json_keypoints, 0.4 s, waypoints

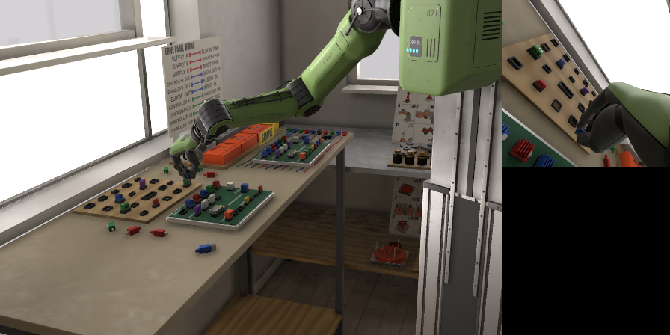R 380 -547 76, -28 -27 -92, 50 -86 10, 1, tips 15 38 124, 23 54 126, 6 53 125, -10 43 56. Base. Camera 1061 755 545, -54 -79 -30, -82 57 -4
{"arm": {"points": [413.5, -515.0, 187.0, 374.6, -538.4, 75.5, 384.8, -556.2, 77.5], "thumb": [15.3, 37.7, 123.9], "index": [23.2, 54.0, 125.5], "middle": [6.2, 52.5, 125.2], "ring": [-10.0, 42.5, 56.0]}, "base": [0.0, 0.0, 0.000]}

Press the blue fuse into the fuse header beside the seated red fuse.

{"arm": {"points": [318.7, -431.5, 189.6, 290.4, -452.8, 74.5, 301.1, -469.6, 76.7], "thumb": [17.1, 52.3, 118.6], "index": [22.2, 46.7, 122.1], "middle": [5.5, 44.5, 121.2], "ring": [-9.9, 42.2, 56.5]}, "base": [0.1, 0.0, 0.000]}
